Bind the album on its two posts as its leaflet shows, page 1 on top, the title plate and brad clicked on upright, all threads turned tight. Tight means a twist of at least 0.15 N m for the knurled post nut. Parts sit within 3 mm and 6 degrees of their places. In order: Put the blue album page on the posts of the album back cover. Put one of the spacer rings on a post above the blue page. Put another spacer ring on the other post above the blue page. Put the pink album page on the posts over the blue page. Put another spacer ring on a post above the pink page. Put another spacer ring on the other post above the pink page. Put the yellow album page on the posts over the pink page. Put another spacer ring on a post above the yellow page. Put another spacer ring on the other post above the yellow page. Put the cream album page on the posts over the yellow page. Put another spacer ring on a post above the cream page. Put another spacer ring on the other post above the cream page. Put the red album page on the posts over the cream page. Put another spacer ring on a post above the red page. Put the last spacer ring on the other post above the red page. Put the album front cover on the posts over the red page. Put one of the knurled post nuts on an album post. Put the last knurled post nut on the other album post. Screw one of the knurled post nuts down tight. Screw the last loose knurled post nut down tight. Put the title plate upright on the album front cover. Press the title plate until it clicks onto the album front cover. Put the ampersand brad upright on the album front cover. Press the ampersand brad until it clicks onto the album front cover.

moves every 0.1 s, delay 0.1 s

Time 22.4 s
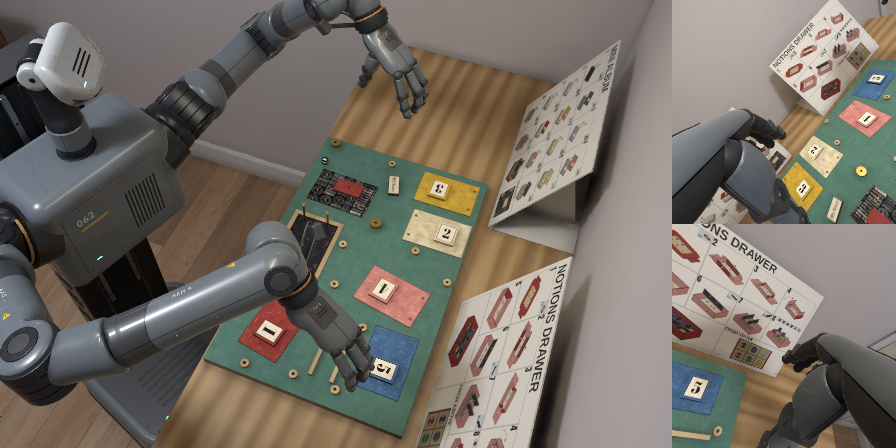C554 R505738367501600500577499436096t517487622i529606624m506607625r482607621e406703343 L527720491500600500424501565096t517513622i529394623m506393625r482393621e461733552

hold
Lm500502500
Lm500519499r501511501
Lm500544486r504542495
Li500501500m500555464r505563468
Lm500541458r504551450
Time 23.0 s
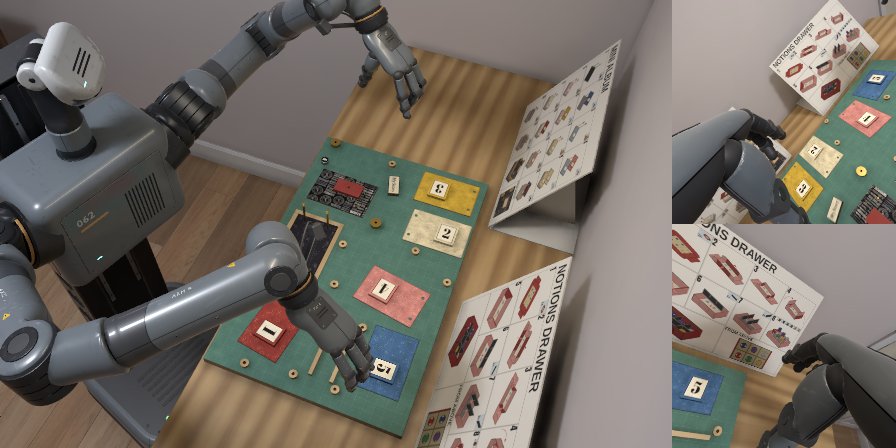C554 R505738367501600500577499436096t517487622i529606624m506607625r482607621e406703343 L527720491500600500424501565085t517513622i529394624m506427617r485423620e461733552

Lm500518469r501523457
Lr500504479
Lm500501494r500501493
Lm500500496r500499495
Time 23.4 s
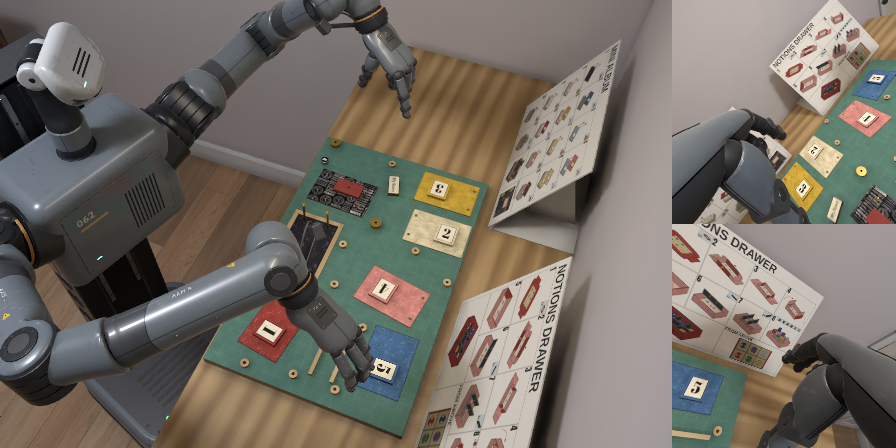C554 R505738367501600500577499436096t517487622i529606624m506607625r482607621e406703343 L527720491500600500424501565071t517513622i529395624m506456579r487461571e461733552

Re502508499 Lm500500497
Re506520498 Lr500499498
Re508528498
Re507528499
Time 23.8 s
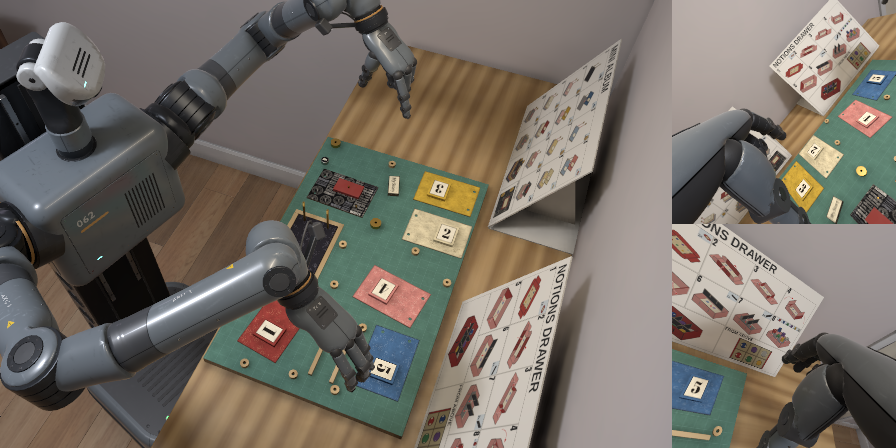C554 R505738367501600500577499436096t517487622i529606623m506607625r482607621e407707342 L527720491500600500424501565071t517513622i529395624m506456575r487460567e461733552

Re508529501
Re508528503
Re509529506 Le500501500
Re509529507 Lt500499500i500503501e500501500
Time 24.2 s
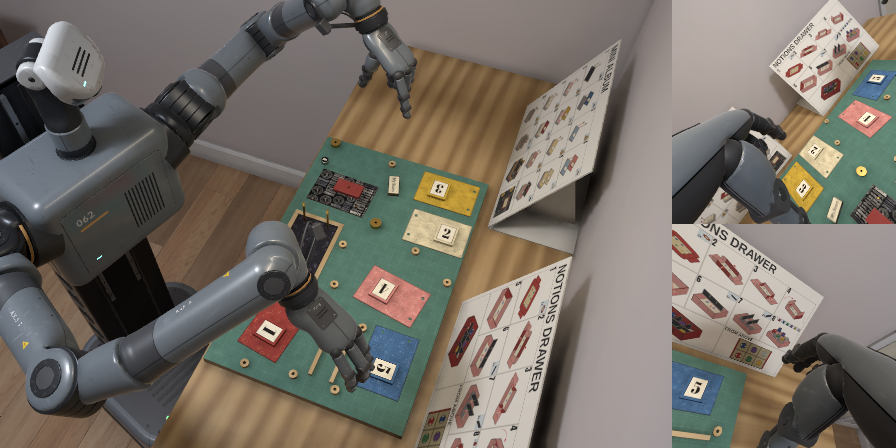C554 R505738367501600500577499436096t517487622i529606623m506607625r482607621e410720343 L527720491500600500424501565071t517513622i529395624m506456575r487460567e461733552

R493501497500499500500 Lt500494502i499512502
R483501493 Lt500488502i498516499
R471501487500498500500e473498478 Lt500486501i499513497
R463501483500497500500 Lt500490499i499510490
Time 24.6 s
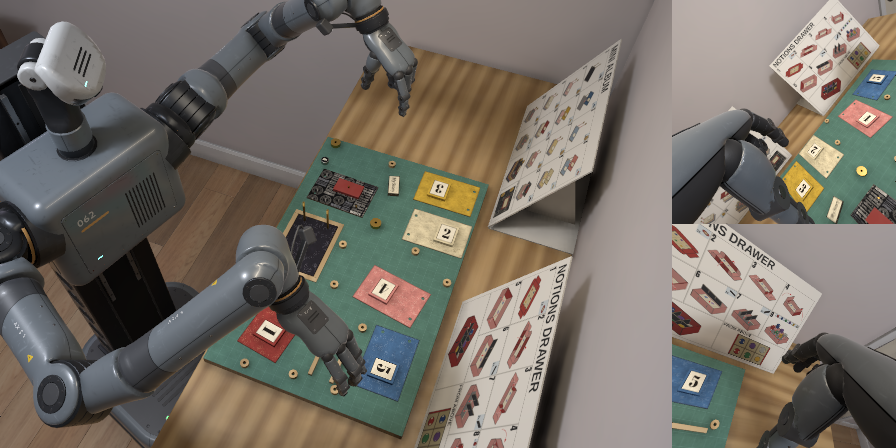C554 R500739365501600500578499437096t517487622i529606623m506607625r482607621e410728342 L527720491500600500424500565054t517504624i528410624m506456575r487460567e461733552

R458502480500496501500 Lt500492494i500505493
R455502480501496501500 Lt500490488i500504493
R454503480501496501500 Lt500496493i500503495
R454502479500496500500e453510485 Lt500497494i500502497
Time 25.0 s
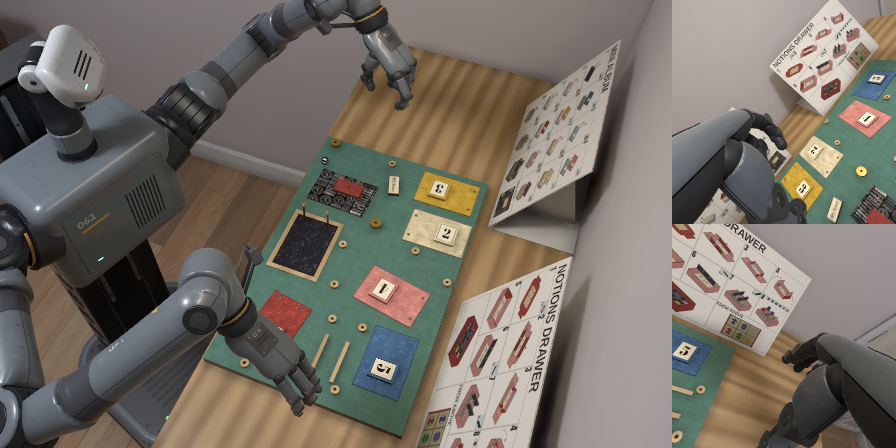C554 R481740356501600500581499441096t517487622i529606623m506607625r482607621e393730331 L527720491500600500424500565036t517490616i527418615m506456575r487460567e461733551

R454502479500496500500e452510489 Lt500498500i500503499
R454503480501496501500 Lt500500499i500500499
R454503479501496501500 Lt500498500i500502500
R455502479500496501500 Lt500494499i500505499m500500497r500500498
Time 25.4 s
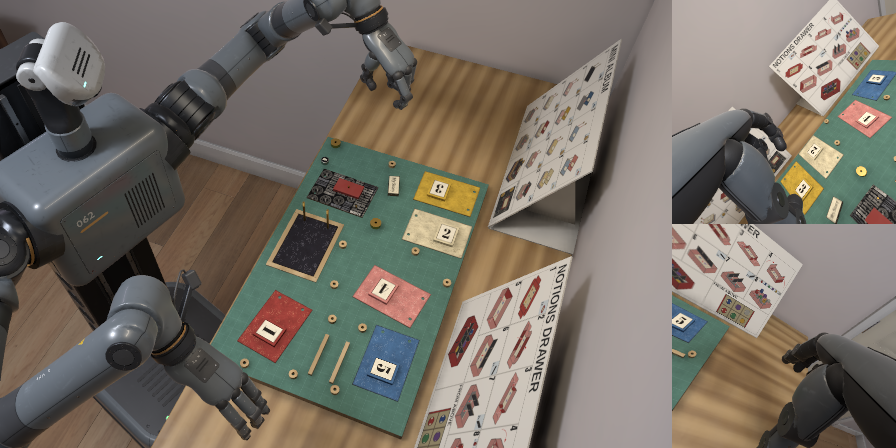C554 R461741346501600500584499447096t517487622i529606623m506607625r482607621e371734326 L527720491500600500424500565034t517489614i527420612m506456575r487460567e461733552

R455502479500496501500e445502504 Lt500499497i500499500m500500499r500501500
R455502479500496501500e445500509 Lm500500501r500500501
R454503479500496501500e443500514 Lr500500501
R454503480501496500500e447503519 Lm500500501
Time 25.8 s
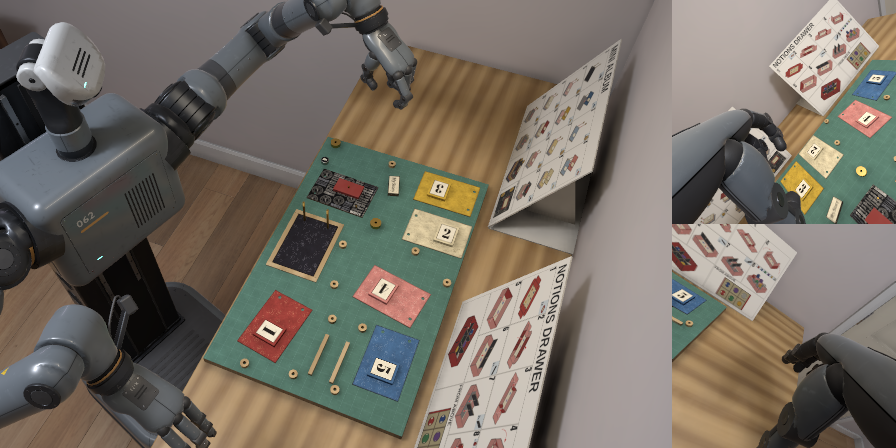C554 R441742337501600499588499452096t517487622i529606623m506607625r482607621e346734327 L527720491500600500424500565032t517487611i527420612m506456575r487460567e461733552

R456503480501497500500e454510521
R459503481500497501500e467518519
R466503484500497501500e477520516
R474502487e486518512
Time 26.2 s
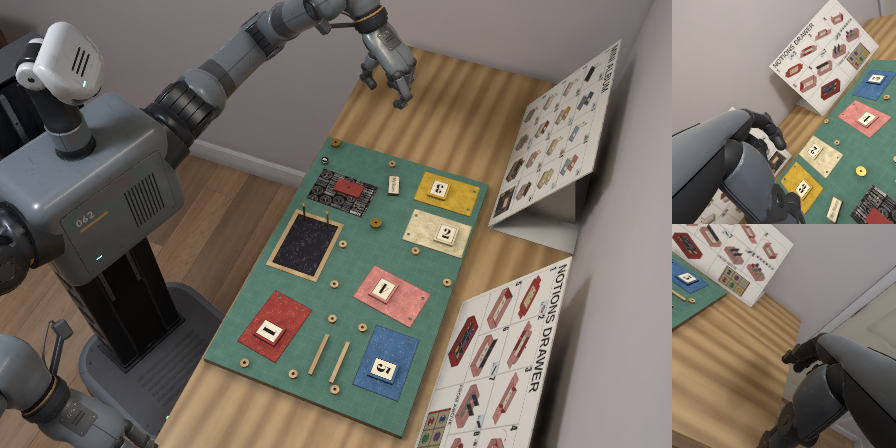C554 R423743329501600500590499457096t517487622i529606623m506607625r482607621e325739336 L527720491500600500424501565033t517488611i527420612m506456575r487460567e461733552

R485501492e492511507
R495501497
R499500500500500501500
hold
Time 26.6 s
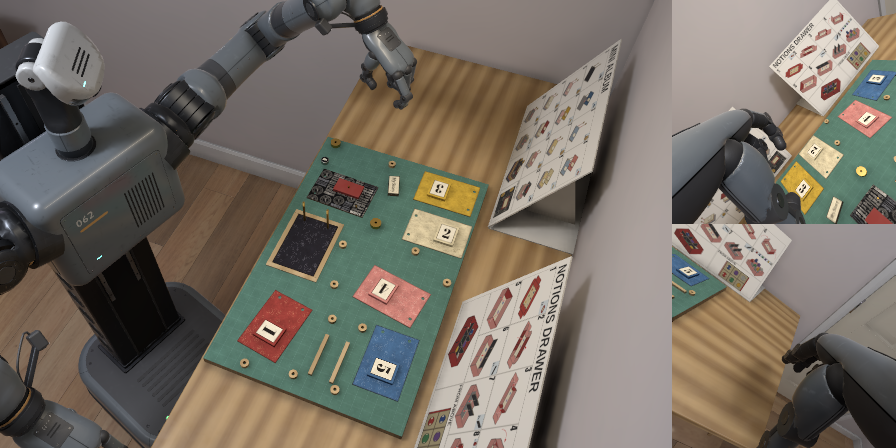C554 R417743326500600500591499458096t517487622i529606623m506607625r482607621e321744339 L527719491500600500424501565033t517488611i527420612m506456575r487460567e461733552

hold
R500497500 L499496500
R500491500e500491500 L499490500e500490500
R500483500e500482500 L500482500e500482500
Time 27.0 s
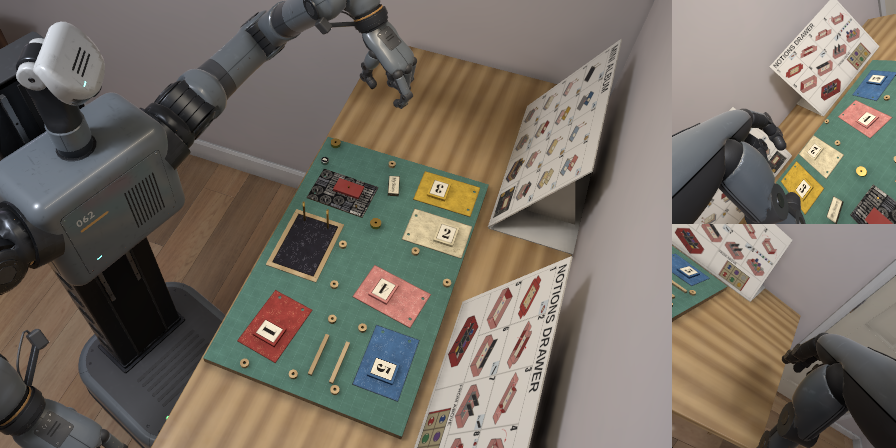C554 R417742326500600500591500458096t517487622i529606623m506607625r482607621e321743339 L527718491500600500424501565033t517488611i527420612m506456575r487460567e461732552

R500476500e501478499 L500476500e501478499
R500474500e501477499 L500475500e502477499
R500476500e500476500 L500476500e501477500
R500478500e500478500 L500478500e500478500
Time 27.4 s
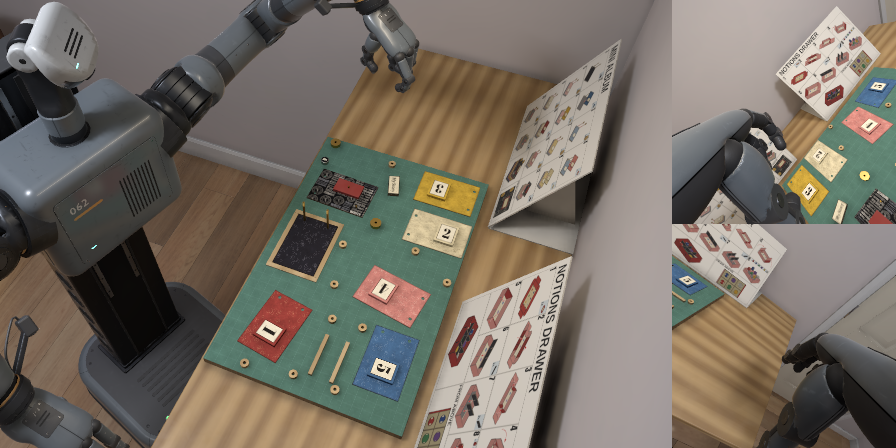C554 R417732326500600500591500458096t517487622i529606623m506607625r482607621e322734339 L527708491500600500424501565033t517488611i527420612m506456575r487460567e462723551

R500479500e500479500 L500479500e500478500
R500484500e499482501 L500483500e498481501
R500492500e498489502 L500491500e497488501
hold
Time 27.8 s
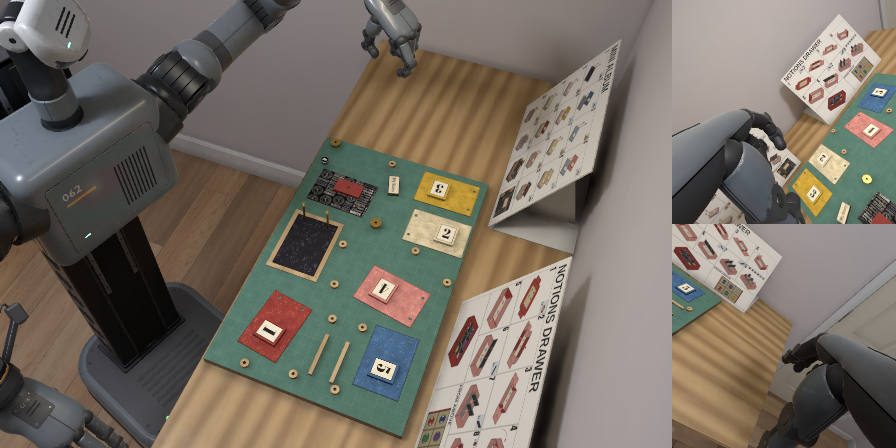C554 R417724326500600500591500458096t517487622i529606623m506607625r482607621e321725339 L527700491500600500424500565033t517488611i527420612m506456575r487460567e461714551

hold
hold
hold
hold
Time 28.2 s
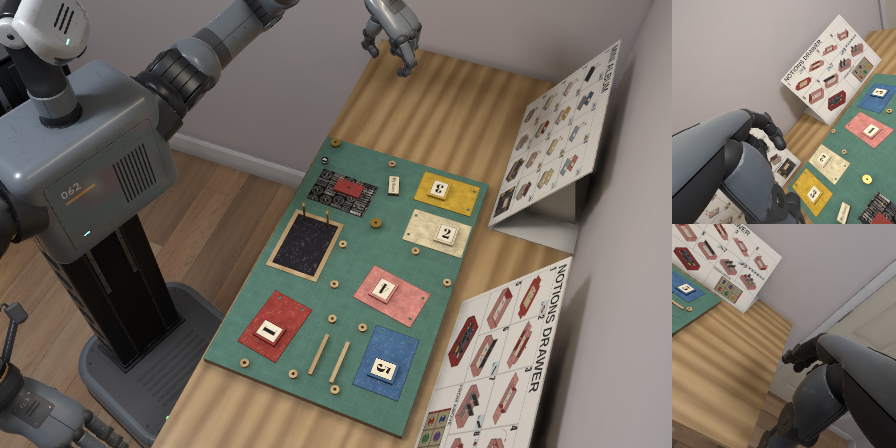C554 R417724326500600500591500458096t517487622i529606623m506607625r482607621e321724339 L527700491500600500424500565033t517488611i527420612m506456575r487460567e461713552

B500500506
B500500520
R501499500 L500500501 B499500539
B499500554
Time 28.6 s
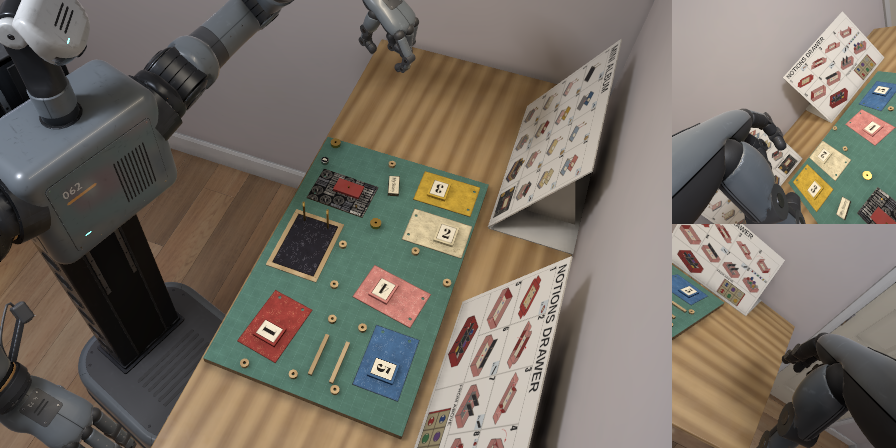C554 R421724327500600500592500461096t517487622i529606623m506607625r482607621e323724338 L525699496500600500422500562033t517488611i527420612m506456575r487460567e459713553

R501499502 L500501503 B499500563
R501499502500499500500 B498500565
B498500562
R499500499 B499500552
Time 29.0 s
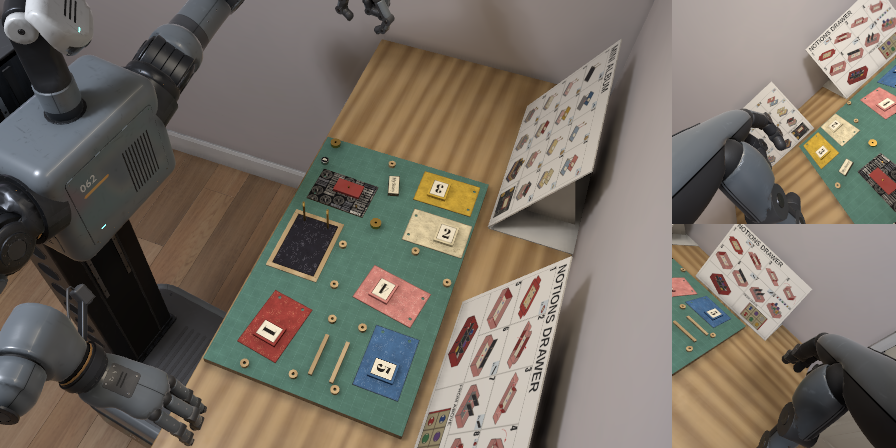C554 R445724338500600500598500480096t517487622i529606623m506607625r482607621e345724330 L514700524500600500411500546033t517488611i527420612m506456575r487460567e439713566

B500500538
B500500521
R499501499 L501499498
R498500498500501500500
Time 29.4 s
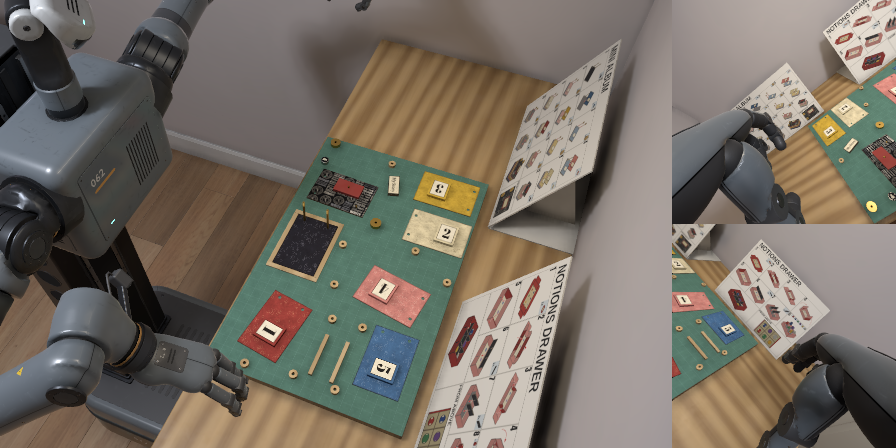C554 R456724345500600500600500490096t517487622i529606623m506607625r482607621e361724327 L506700537501600500407501537033t517488611i527420612m506456575r487460567e424713573

hold
hold
hold
hold
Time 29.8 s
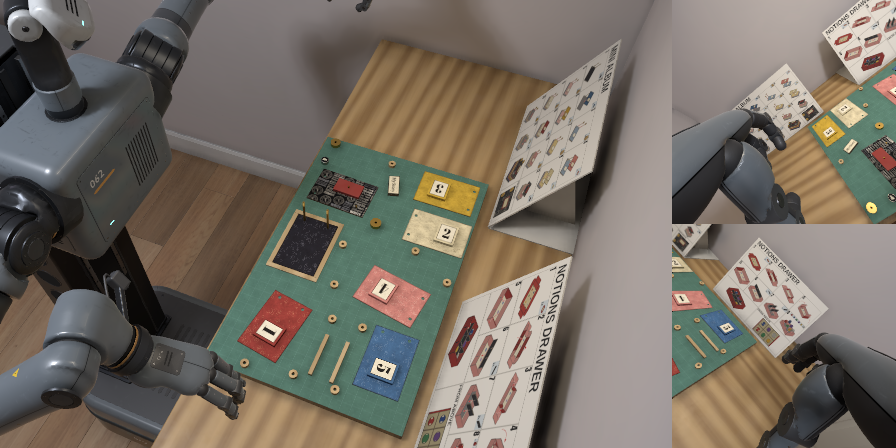C554 R455724344500600500599500489096t517487622i529606623m506607625r482607621e360724327 L506700536501600500407501537033t517488611i527420612m506456575r487460567e425713573

Le504503499
Le508509498
Le514513496
Le516515495
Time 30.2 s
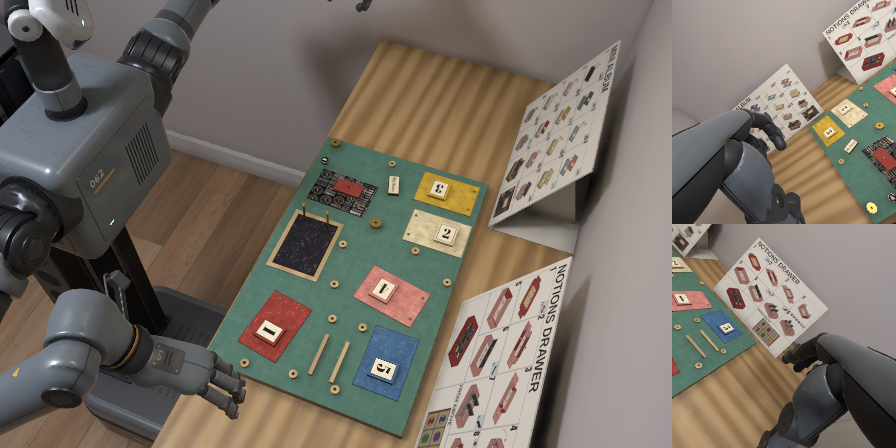C554 R455724344500600500599500489096t517487622i529606623m506607625r482607621e360724327 L506700536501600500407501537033t517488611i527420612m506456575r487460567e427715572

Le517515494
Le518514493
Le517514493
L500502495500501500500
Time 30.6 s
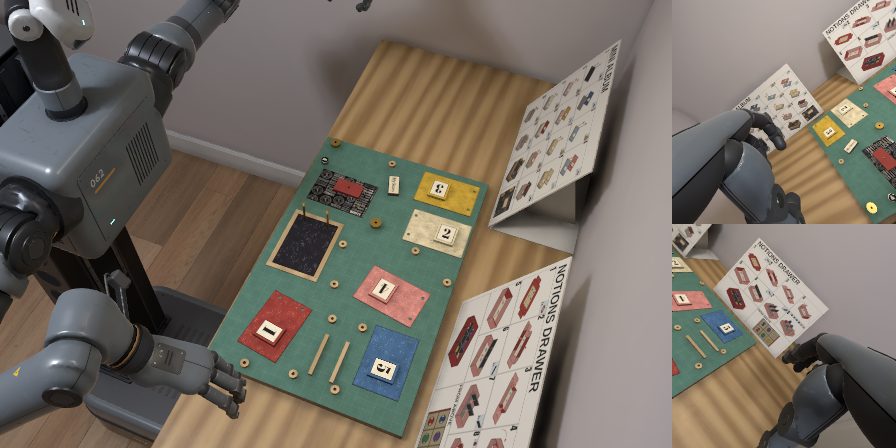C554 R455724345500600500599500489096t517487622i529606623m506607625r482607621e360724327 L506700536501600500407501537033t517488611i527420612m506456575r487460567e434722570

L501508486500502500500
L503513476500505500500
L504518466500508500500
L506522459500510500500
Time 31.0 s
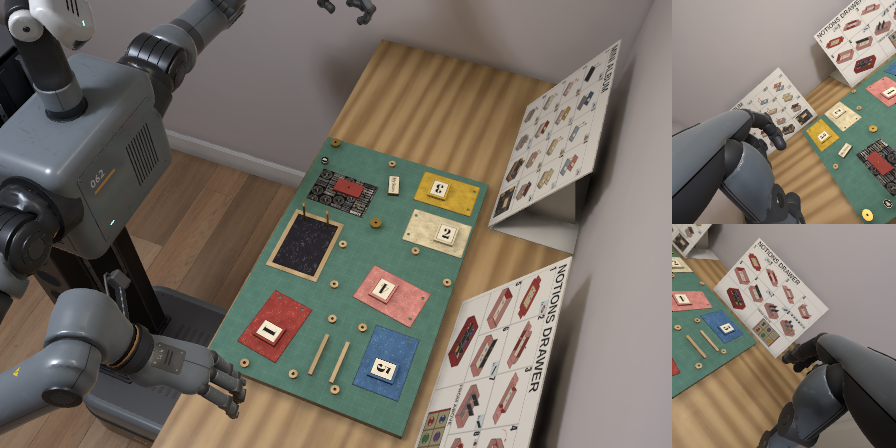C554 R455724345500600500599500489096t517487622i529606623m506607625r482607621e360724327 L507704529501600500409501542033t517488611i527420612m506456575r487460567e437725568

L506524456500511500500
L506525455500512500500
L506525455499512500500
L506525456499511500500
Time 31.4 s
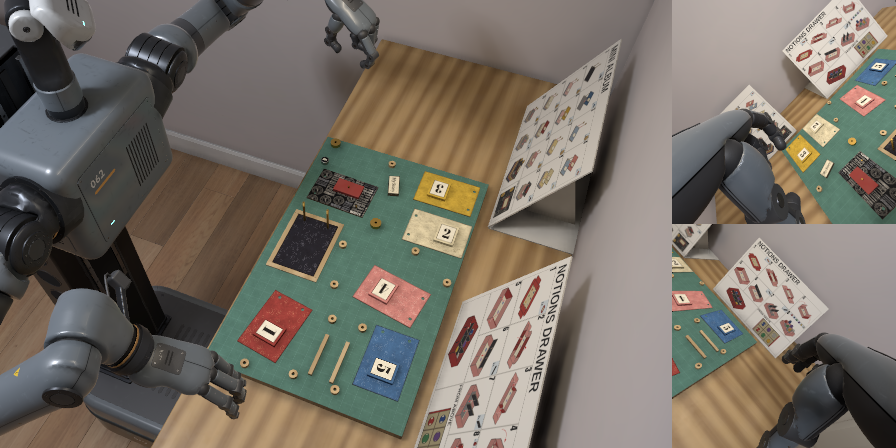C554 R455724345500600500599500489096t517487622i529606623m506607625r482607621e360724327 L510715509500600501418500557033t517488611i527420612m506456575r487460567e438725568

L506525455499511500500e507487500
L507524455499512499500e511483498
L506525455500512499500e515481496
L506524455499511499500e516475495
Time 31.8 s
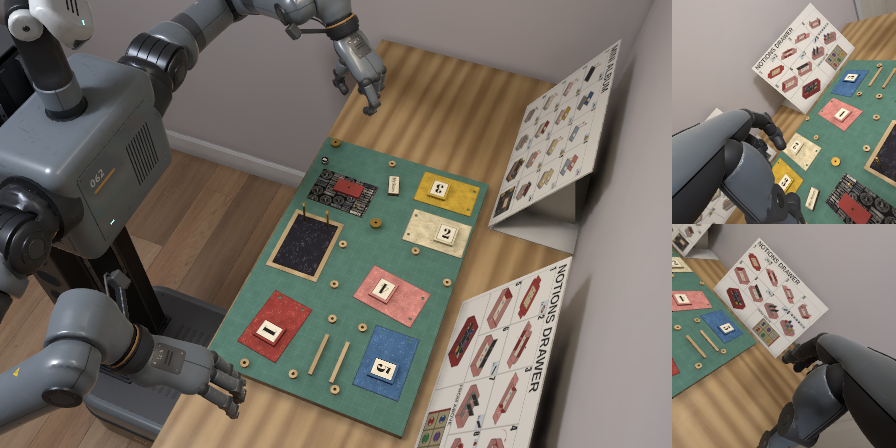C554 R455724345500600500599500489096t517487622i529606623m506607625r482607621e360724327 L513725489500600500430500571033t517488611i527420612m506456575r487460567e443719567

L507524454499511499500e519470493
L507524456499511500500
L507523460499510500500e526487486
L508521462499510499500e532514482
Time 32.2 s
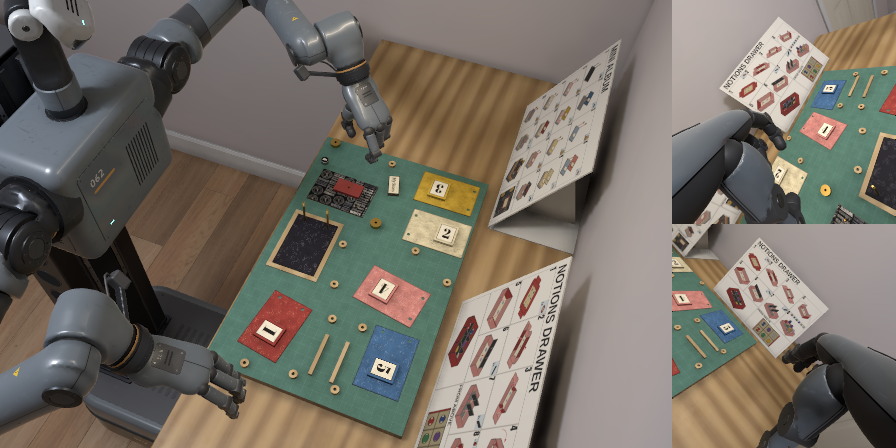C554 R455724345500600500599500489096t517487622i529606623m506607625r482607621e360724327 L515736470499600501443499582033t517488611i527420612m506456575r487460567e452705564

L508523459498511499500e535536476
L507525456499511500500e536541469
L506526454500511500500
L506525453500512499500
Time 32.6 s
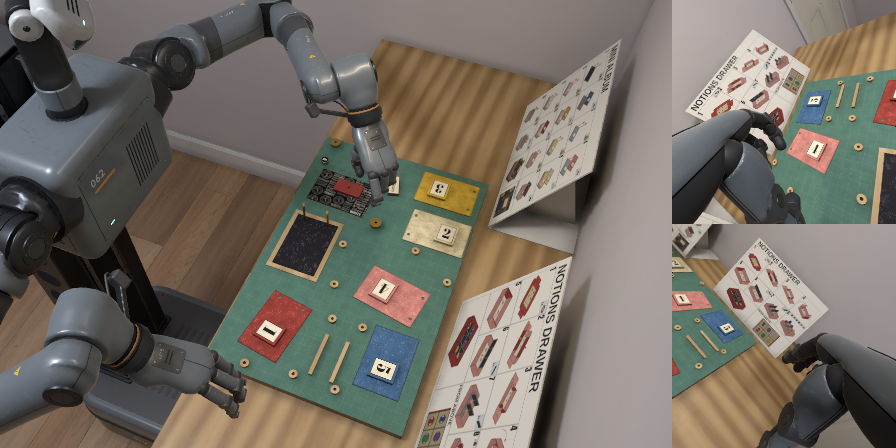C554 R455723345500600500599500489096t517487622i529606623m506607625r482607621e360724327 L518746451499600500457499590033t517488611i527420612m506456575r487460567e467717553

L506525453499512499500
L506525455499511499500
L506525456500511500500
L507525456500511500500
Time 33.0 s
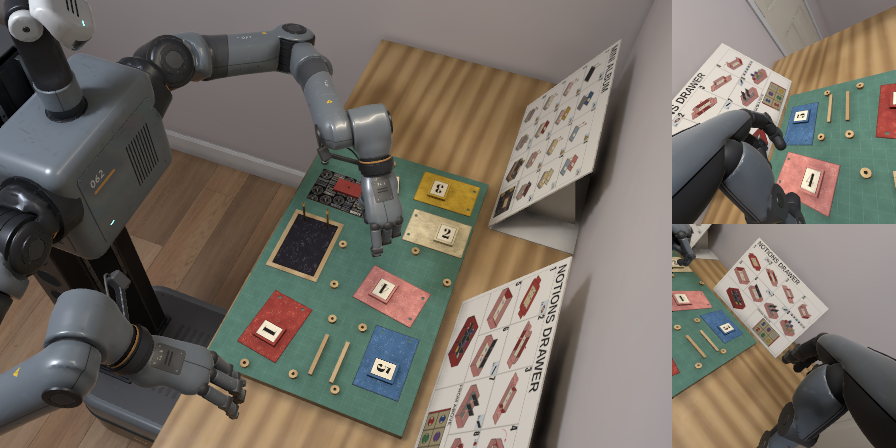C554 R455724345500600500599500489096t517487622i529606623m506607625r482607621e360724327 L521757431499600500474500597033t517488611i527420612m506456575r487460567e478728536

L507525455499511499500
L506525455499511499500
L507524455499511499500
L507524455499512500500
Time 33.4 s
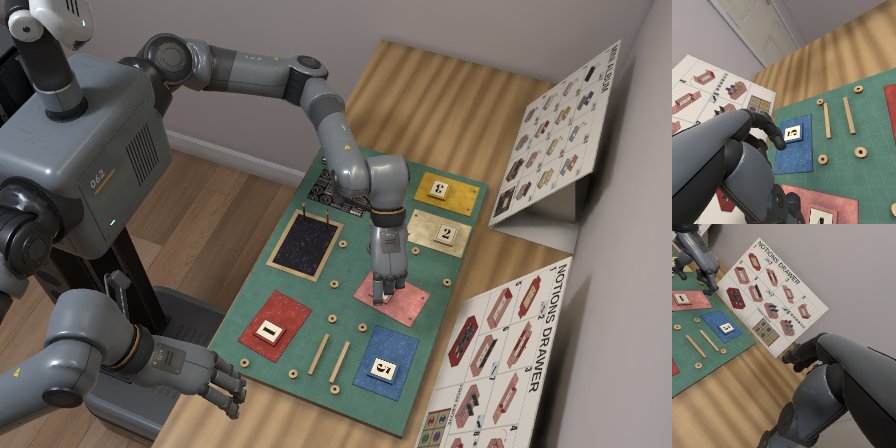C554 R455724344500600500599500489096t517487622i529606623m506607625r482607621e360724327 L524768411500600500491500600033t517488611i527420612m506456575r487460567e485734517

L507525456500512500500
L507525456500511499500
L507524457499510499500
L506522463499509500500
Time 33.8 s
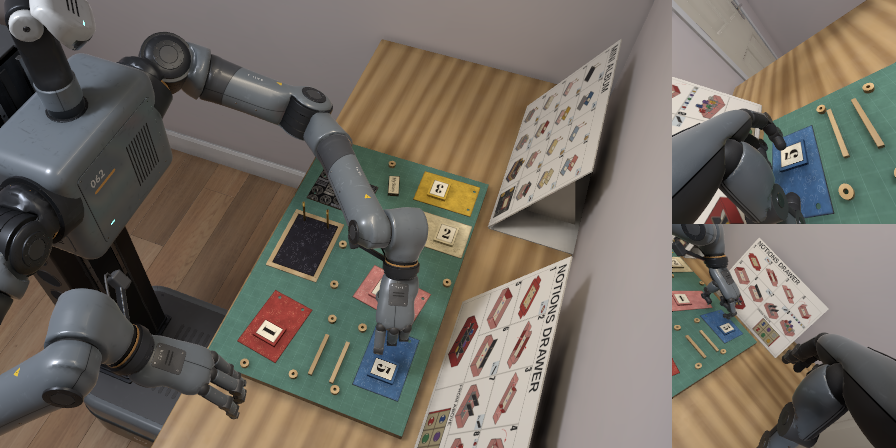C554 R455724345500600500599500489096t517487622i529606623m506607625r482607621e360724327 L527779391500600501509499600033t517488611i527420612m506456575r487460567e487735495

L504521475499507499500
L502519487499504499500
L501511496
hold
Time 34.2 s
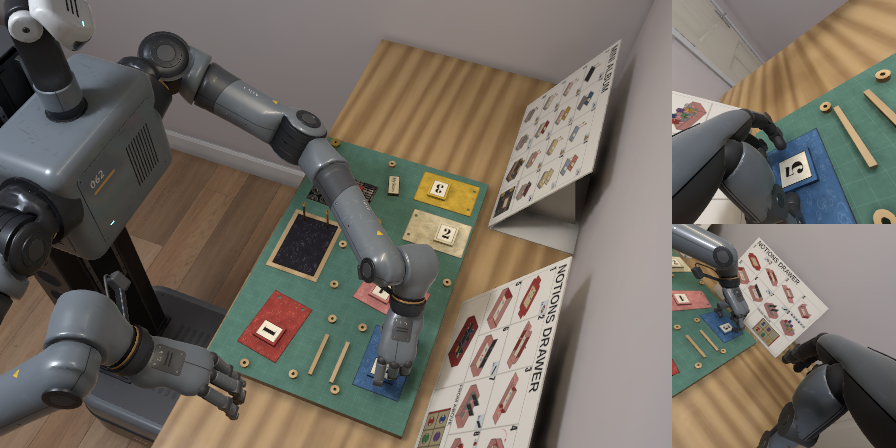C554 R455724344500600500599500489096t517487622i529606623m506607625r482607621e360724327 L528788381500600500518500598033t517488611i527420612m506456575r487460567e485735478

hold
hold
hold
L499501498
L499502497
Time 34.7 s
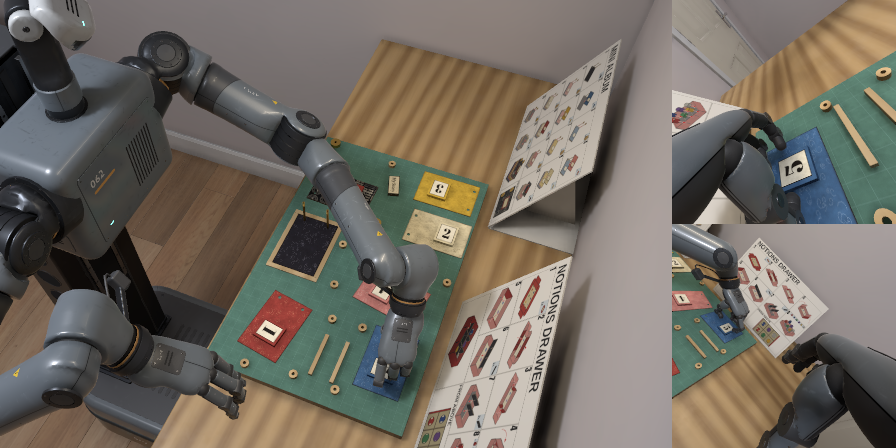C554 R455724344500600500599500489096t517487622i529606623m506607625r482607621e360724327 L528788381500600500518500598033t517488611i527420612m506456575r487460567e484735477

L499503497
L498504497
L499504498
L500504500
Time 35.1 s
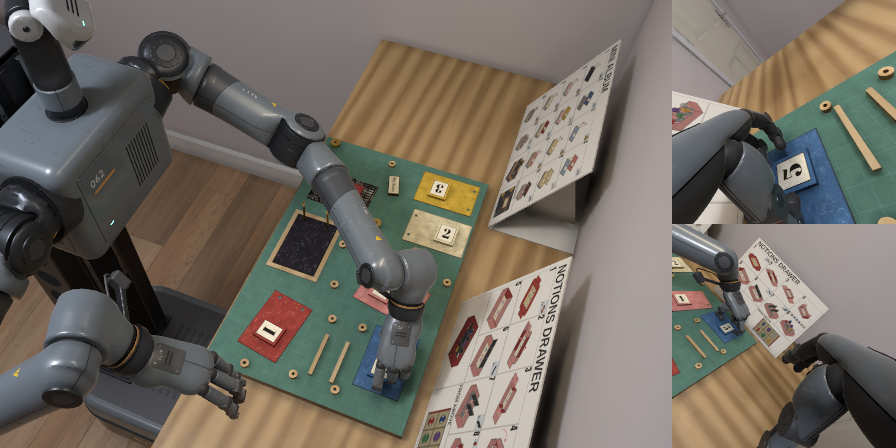C554 R455724344500600500599500489096t517487622i529606623m506607625r482607621e360724327 L527790379500600500518500598033t517488611i527420612m506456575r487460567e484735476

L500504500500501500500
L500505500
L500504500
L500503500
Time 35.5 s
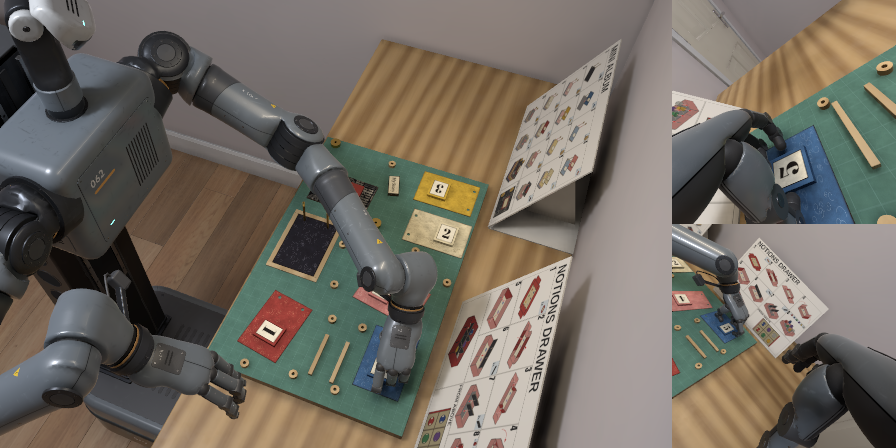C554 R455724345500600500599500489096t517487622i529606623m506607625r482607621e360724327 L527792379500600500519500598033t517488611i527420612m506456575r487460567e483735475

L500503501
L500503501
L500502500
L500500500
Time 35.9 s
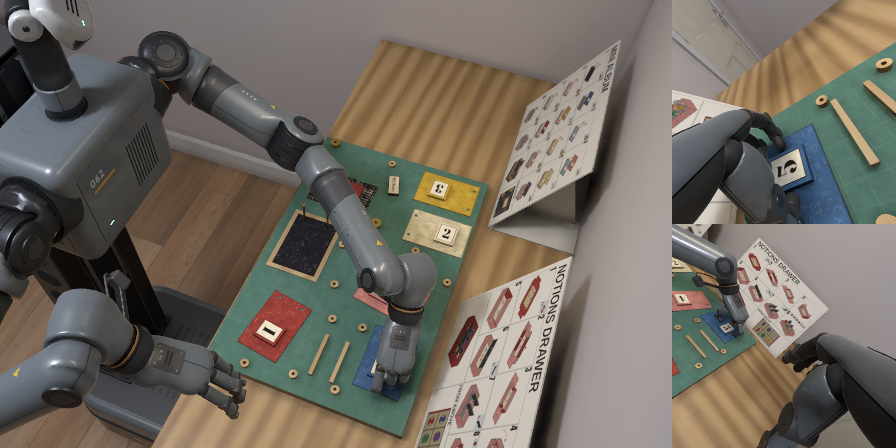C554 R455724345500600500599500489096t517487622i529606623m506607625r482607621e360724327 L527793379500600499519501598033t517488611i527420612m506456575r487460567e483736474

Li500500501
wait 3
Li500499500
L499501500t500499500i500501500
L499502500501500500500t500496500i500504500m500500498r500500499
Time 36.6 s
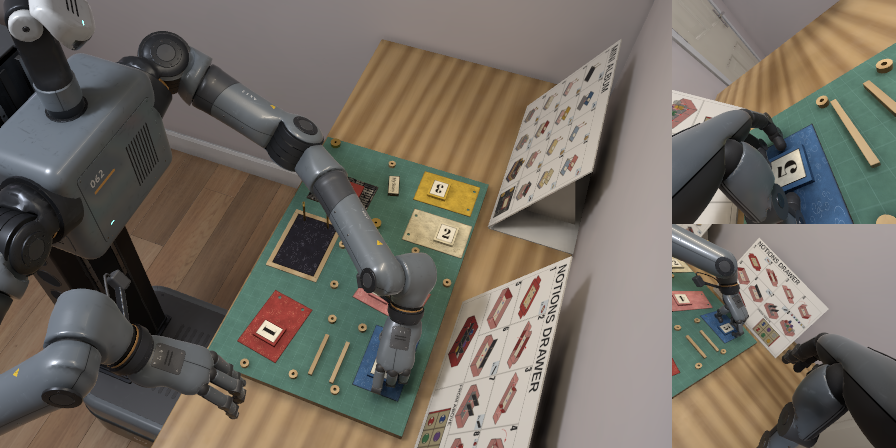C554 R455724345500600500599500489096t517487622i529606623m506607625r482607621e360724327 L527792379500600500519500598033t517488611i527420612m506456575r487460567e483736474

L499503500t500493499i499506499m500500497r500500497
L499504501t500492499i499508499m500500497
Li500506499m500500497r500500497
Lt501495499i500504499m500500497r500500497
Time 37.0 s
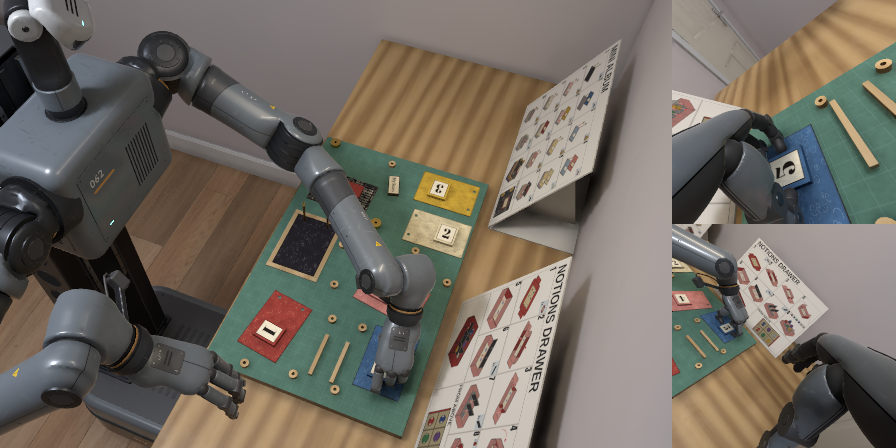C554 R455724345500600500599500489096t517487622i529606623m506607625r482607621e360724327 L527793379500600500519500598025t517482610i526426611m506456572r487460564e483736474

Lt501492496i500506496m500500497r500500497
L500503500m500500497r500500497
Lt501492497i500508497m500500497r500500497
Lt501491498m500500497
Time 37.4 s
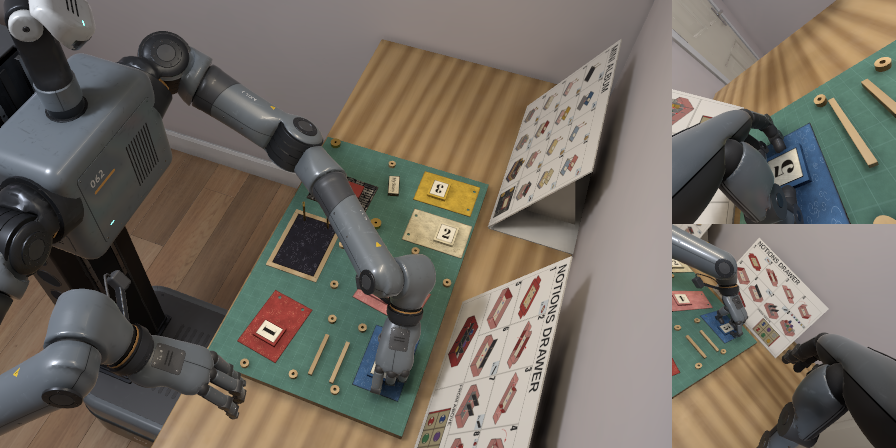C554 R455724345500600500599500489096t517487622i529606623m506607625r482607621e360724327 L527793379500600500519500598023t517481608i526427609m506456568r487460560e483736474

Lm500500497r500499497
Lm500500497
hold
Lt501492498m500499498r500499499
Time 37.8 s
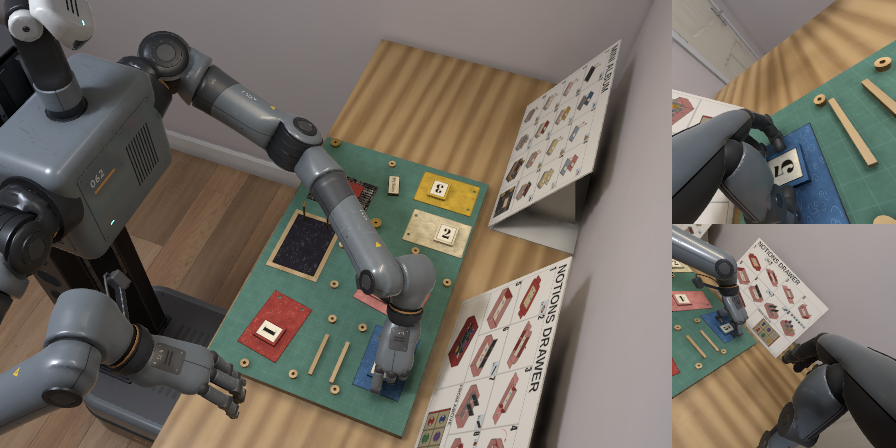C554 R455724345500600500599500489096t517487622i529606623m506607625r482607621e360724327 L527793379500600500519500598023t517481608i526426609m506456564r487459557e483736474

hold
L500500500
L500491501
L499481503
L493475514
L485476527
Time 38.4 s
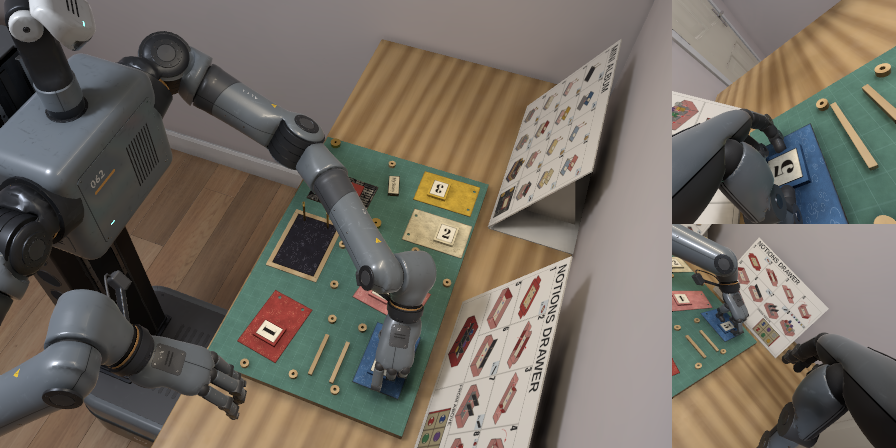C554 R455724344500600500599500489096t517487622i529606623m506607625r482607621e360724327 L527790380500600500519500598023t516481608i526426609m506455563r487458557e484735476

L481482536
L478487541
L476489543
L476489544
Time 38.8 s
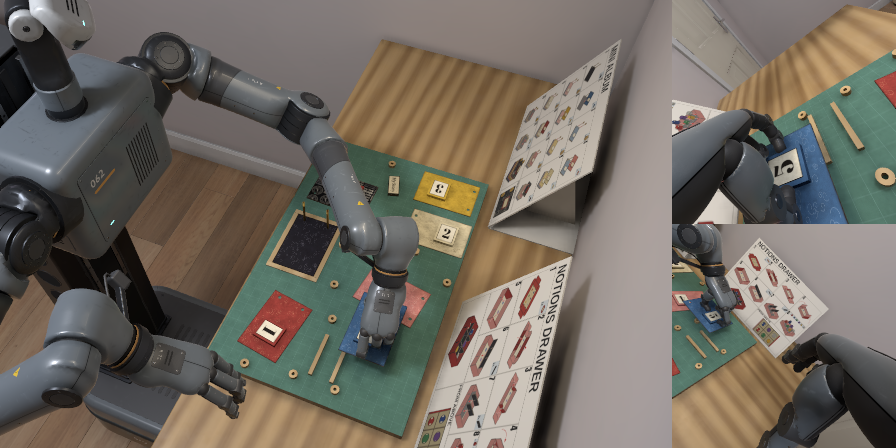C554 R455724345500600500599500489096t517487622i529606623m506607625r482607621e360724327 L520782392501600500519500598023t516481608i526426609m506455563r487458557e486739497

L476489544e493498549
L476489543
L477489543
L477489543
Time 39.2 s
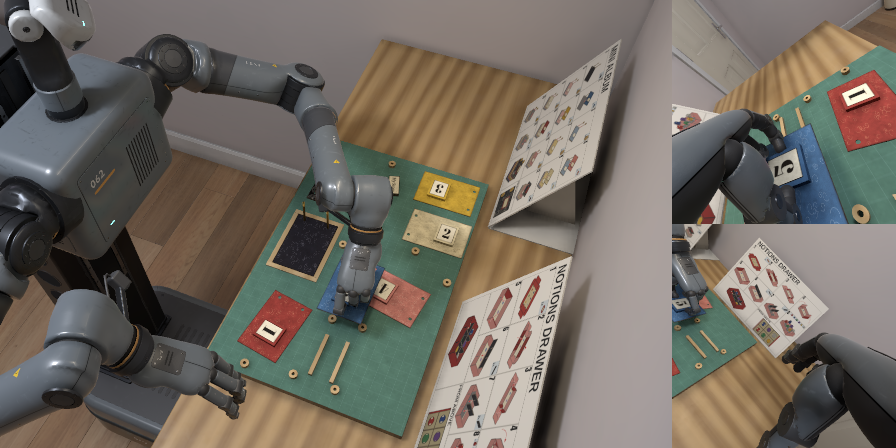C554 R455724345500600500599500489096t517487622i529606623m506607625r482607621e360724327 L508777414501600500519500598023t516481608i526426609m506455563r487458557e482739520

L477489543
L477489543
L478490542
L480491539
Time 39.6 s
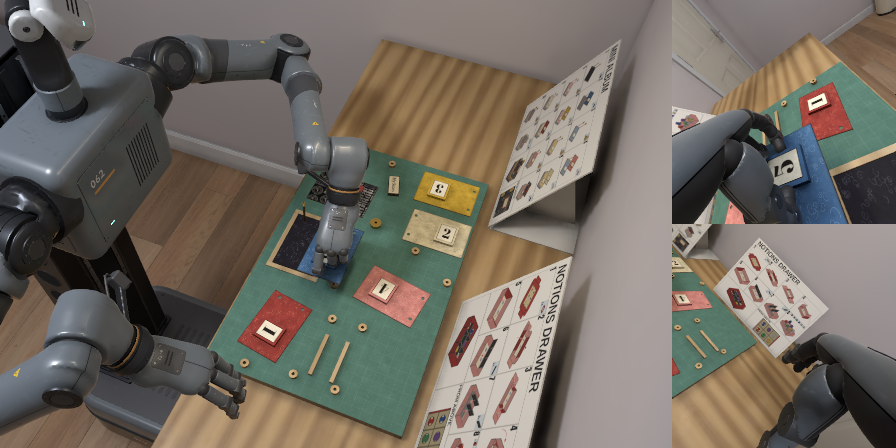C554 R455724345500600500599500489096t517487622i529606623m506607625r482607621e360724327 L498772433501600500519500598023t516481608i526426609m506455563r487458557e473735539

L485499528
L491507517
L496507508
hold
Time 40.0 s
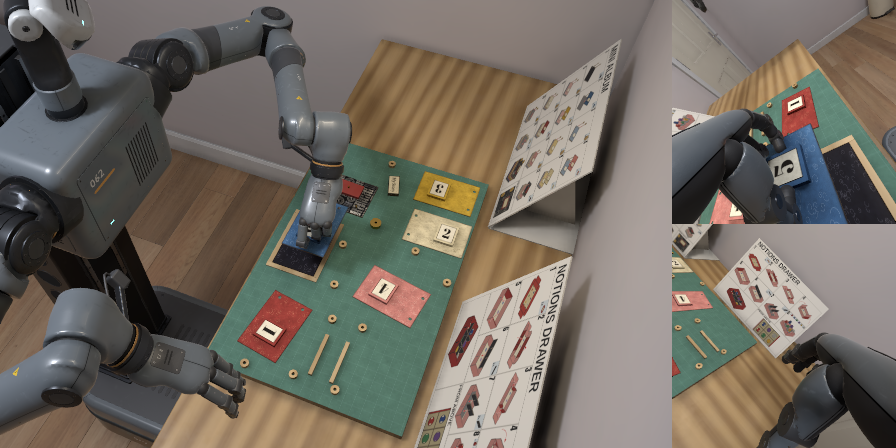C554 R455724345500600500599500489096t517487622i529606623m506607625r482607621e360724327 L491772446500600500519499598023t516481608i526426609m506455563r487458557e465729552

hold
L500500500
hold
L496502502
L492503503500499501500
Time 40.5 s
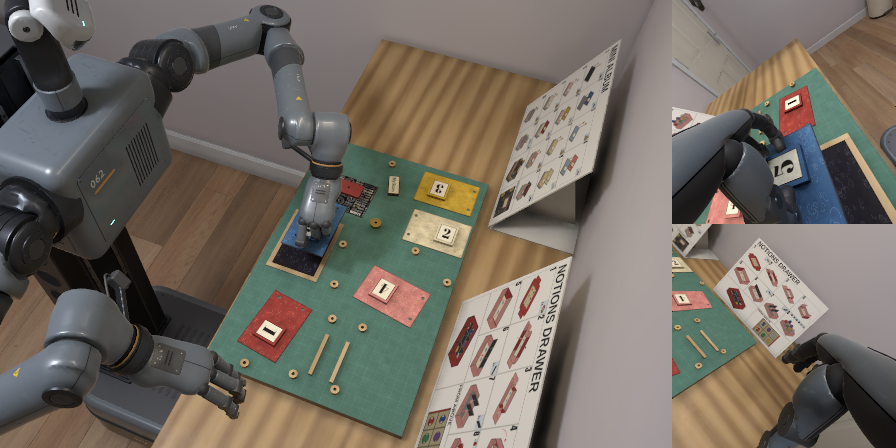C554 R455724345500600500599500489096t517487622i529606623m506607625r482607621e360724327 L491772446500600501519499598023t516481608i526426609m506455563r487458557e464729552

L489504504501499501500
L489504504501500501500
L491505503
L495505501500499501500
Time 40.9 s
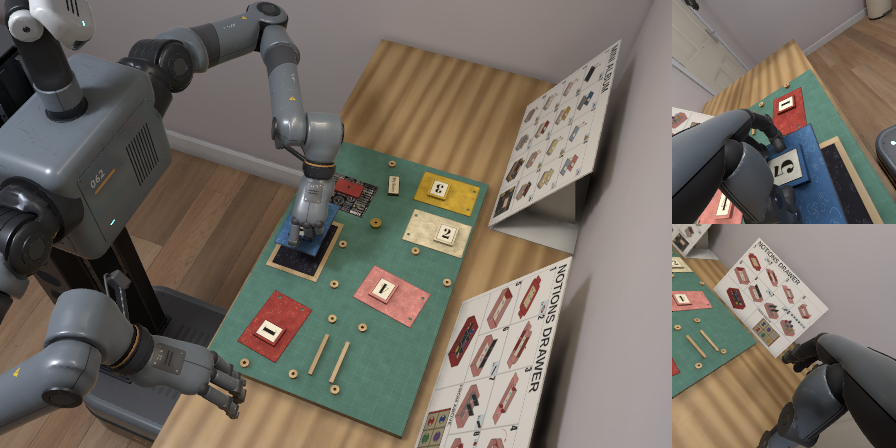C554 R455724345500600500599500489096t517487622i529606623m506607625r482607621e360724327 L486774448499600502518499598023t516481608i526426609m506455563r487458557e462728554

L498506501t502492499i499508497r500499500
L500506500
L500504500
hold
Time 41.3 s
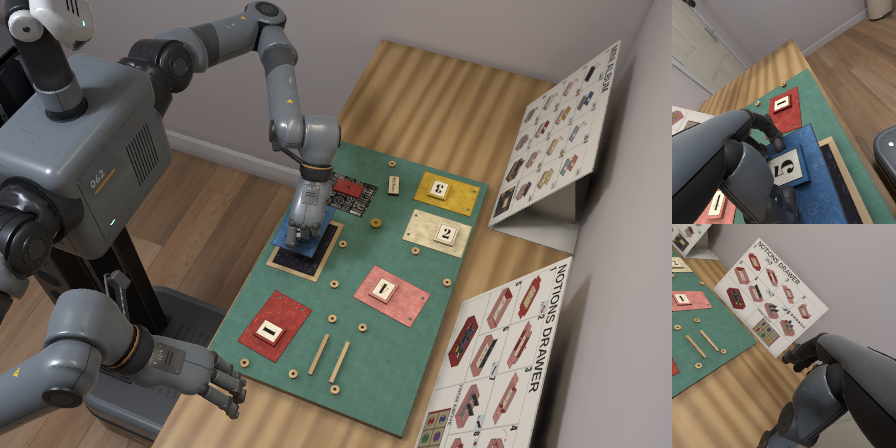C554 R455724345500600500599500489096t517487622i529606623m506607625r482607621e360724327 L485777448498600502517499599023t516481608i526427609m506455563r486457556e461729555

hold
L500507500
L500514500
L500520501
